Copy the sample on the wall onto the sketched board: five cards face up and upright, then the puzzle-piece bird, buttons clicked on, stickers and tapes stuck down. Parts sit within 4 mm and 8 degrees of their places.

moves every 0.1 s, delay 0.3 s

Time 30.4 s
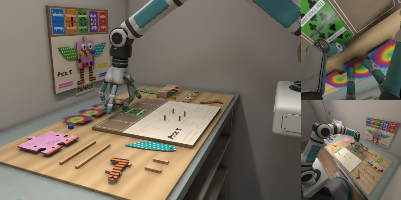C515 R467574502489599505410488542049t500469646i612464629m520526646r481527646l388464630e557461467

R507486497t500501499
R511482496t500503498
R513482496t500503499
R512484496t500502500
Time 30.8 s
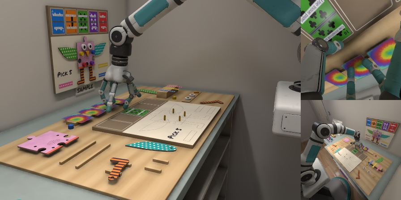C515 R468571502489599505410488542052t500464648i612464629m520526646r481527646l388464630e558459466

R510488496
R506493498
hold
hold
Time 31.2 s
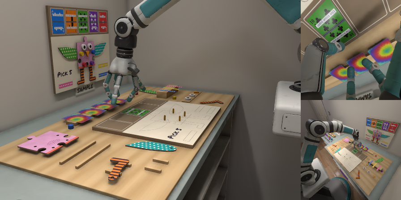C515 R473564500489599505410488542050t500467647i612464629m520526646r481527646l388464630e563453464

hold
hold
R498500513499499499500t500496500m502503500r498503500
R495503527499498498500t500493500m504506500r496506500
R492507541498498496500t500490500m506508500r494508500
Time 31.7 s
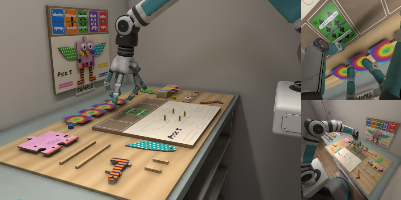C515 R473564499489599505410488542050t500467647i612464629m520526646r481527646l388464630e564453464

R490508550497497495500t500489500m506509500r493509500
R490508552498497495500t500489500m507510500r493509500
R492509546499497495500t500489500m507510500r493509500
R495512529499498497500
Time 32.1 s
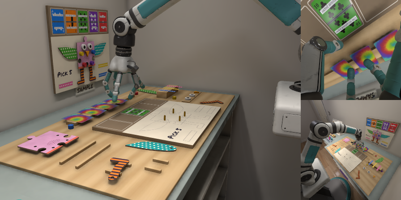C515 R470566513494600502408493539066t500459647i612464629m524533646r476533646l388464630e557464473

R498513513r497504500
R500507504
hold
hold
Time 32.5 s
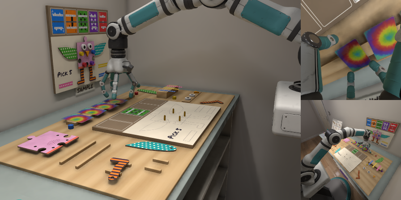C515 R466571529500600499407500536090t500447647i612464629m531543646r469542646l388464630e551478482

hold
hold
hold
R501499499
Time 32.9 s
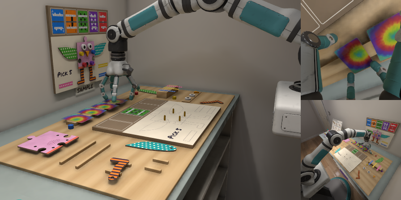C515 R466573530500600500407500536092t500446647i612464629m532544646r468543646l388464630e551478482

hold
R501499500
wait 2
R499504501500501500500t500504500m498497500r502497500
R498509501500503500500t500507500m496494500r504494500
R497509501t500510500m494492500r506492500
R497505501t500511500m493491500r507491500
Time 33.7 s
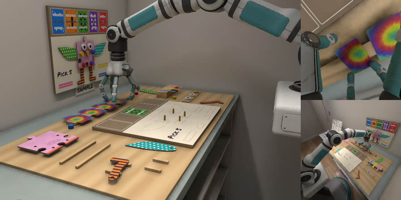C515 R466573530500600500407500536092t500446647i612464629m532544646r468543646l388464630e550479482

R497504502t500511500m500501500r500501500
R497504502t500511500
R498504502t500511500
R498502502t500511499r498502500
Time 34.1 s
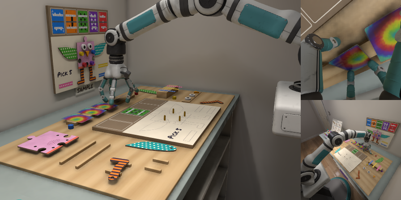C515 R464576530499600500408499539071t500458647i612464629m526537646r474535647l388464630e549482482

R498501501t500511499
R498500501t500503499i500500501m498496500r503496500
R498499501t500509495i498500502m494491498r507490498l502501502
R498498501501500502500t500515491i494502505m490486496r510486496l505502505
